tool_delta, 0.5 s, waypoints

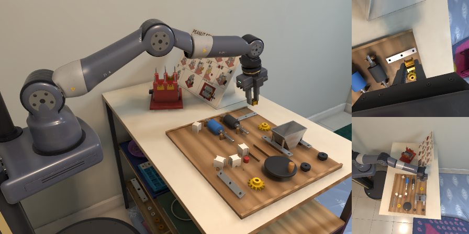R 287 480 931, 17 98 11, 88 -20 43, 23. Base. Camera 1423, -2 51 86, 100 3 0

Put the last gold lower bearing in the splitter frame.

R614460386507505465477
